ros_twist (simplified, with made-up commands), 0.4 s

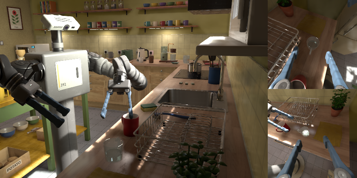R 502 -375 220, 56 48 -68, 65 -76 0, 83. L 546 -131 152, 31 -57 -76, -89 -46 -2, 105. Camera 1104 -815 492, -55 80 -25, 83 56 -1

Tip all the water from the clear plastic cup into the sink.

right_twist: {linear: {x: 0.000, y: -0.002, z: 0.000}, angular: {x: 0.00, y: 0.00, z: 0.00}}
right_gripper: {position: 0.083}
left_twist: {linear: {x: 0.029, y: -0.094, z: -0.053}, angular: {x: 0.16, y: 0.13, z: 0.14}}
left_gripper: {position: 0.105}
